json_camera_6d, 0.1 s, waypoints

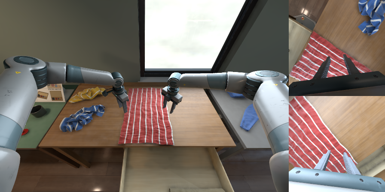R 172 95 787, 0 70 71, 66 53 -53, 54. L -156 91 790, 0 71 71, -66 -53 53, 54. Base. Head 0 45. Camera 1580, 0 -70 -71
{"right": {"position": [0.172, 0.095, 0.787], "rotation": [0.749, -0.470, 0.468, 0.663, 0.532, -0.527], "gripper": 0.054}, "left": {"position": [-0.156, 0.091, 0.790], "rotation": [-0.751, 0.470, -0.464, -0.661, -0.530, 0.532], "gripper": 0.054}, "base": [0.000, 0.000, 0.000], "head": [0.001, 0.787]}

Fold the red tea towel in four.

{"right": {"position": [0.177, 0.060, 0.801], "rotation": [0.888, -0.326, 0.323, 0.459, 0.634, -0.622], "gripper": 0.054}, "left": {"position": [-0.156, 0.056, 0.805], "rotation": [-0.888, 0.327, -0.323, -0.460, -0.628, 0.628], "gripper": 0.054}, "base": [0.001, 0.000, 0.000], "head": [0.001, 0.770]}
